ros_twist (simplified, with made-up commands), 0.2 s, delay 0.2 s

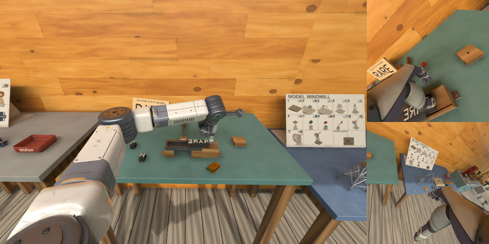R 538 -198 332, 0 0 -100, 100 0 0, 96, tips 15 -12 123, 21 106 124, 4 106 125, -13 107 122, -28 104 102. L 650 381 73, 0 0 -100, -73 -68 0, 45, tips 15 -17 124, 24 -77 126, 7 -77 125, -10 -41 65, -21 -39 58. Head 42 28. Camera 118 62 482, 65 59 -47, 67 -74 0

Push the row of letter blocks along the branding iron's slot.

right_twist: {linear: {x: 0.000, y: 0.000, z: 0.000}, angular: {x: 0.00, y: 0.00, z: 0.00}}
right_gripper: {position: 0.096}
right_thumb: {thumb_x: 0.000, thumb_y: 0.000, thumb_z: 0.000}
right_index: {index_x: 0.000, index_y: 0.000, index_z: 0.000}
right_middle: {middle_x: 0.000, middle_y: 0.000, middle_z: 0.000}
right_ring: {ring_x: 0.000, ring_y: 0.000, ring_z: 0.000}
right_little: {little_x: 0.000, little_y: 0.000, little_z: 0.000}
left_twist: {linear: {x: -0.052, y: 0.062, z: -0.001}, angular: {x: 0.00, y: 0.00, z: 0.00}}
left_gripper: {position: 0.044}
left_thumb: {thumb_x: 0.002, thumb_y: -0.005, thumb_z: 0.000}
left_index: {index_x: 0.000, index_y: 0.000, index_z: 0.000}
left_middle: {middle_x: 0.000, middle_y: 0.000, middle_z: 0.000}
left_ring: {ring_x: 0.000, ring_y: 0.000, ring_z: 0.000}
left_little: {little_x: 0.000, little_y: 0.000, little_z: 0.000}
head: {pan: 0.00, tilt: 0.00}
